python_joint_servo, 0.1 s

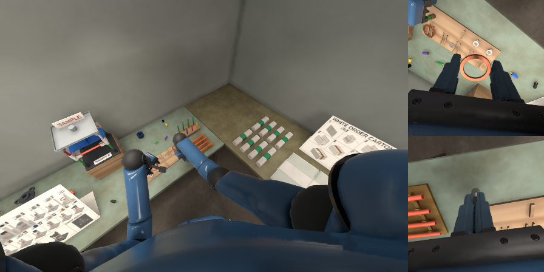R joints -29 31 54 0 -84 -2, 547 38 66, 0 0 -100, -51 86 0, 6. L joints -4 -3 132 0 -112 56, 432 189 242, 29 -2 -96, -75 62 -24, 48. Torso joints 785. Base. Camera 103 -13 902, 58 -11 -81, -19 -98 0
right.servo_j([-0.498, 0.538, 0.936, -0.002, -1.471, -0.035])
right.gripper.move(0.006)
left.servo_j([-0.076, -0.053, 2.303, 0.001, -1.959, 0.971])
left.gripper.move(0.048)
torso.move(0.785)
base.move(0.000, 0.000, 0.000)

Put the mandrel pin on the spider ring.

right.servo_j([-0.475, 0.414, 1.244, -0.004, -1.636, -0.225])
right.gripper.move(0.000)
left.servo_j([-0.078, -0.054, 2.305, 0.000, -1.960, 0.972])
left.gripper.move(0.036)
